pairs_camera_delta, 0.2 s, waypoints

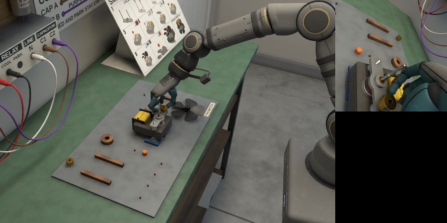R -15 -5 1071, -3 78 63, -91 24 -34, 12, tips 12 22 91, 18 56 92, 5 37 59. Base. Camera 1608, 3 -77 -63

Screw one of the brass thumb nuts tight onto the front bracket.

position x=+0 y=+0 z=+0 grip=-11 thumb thumb_x=-5 thumb_y=+9 thumb_z=-1 index index_x=+5 index_y=-10 index_z=-2 middle middle_x=+0 middle_y=+0 middle_z=+0 | base forward=+1 left=+1 turn_left=+0.0
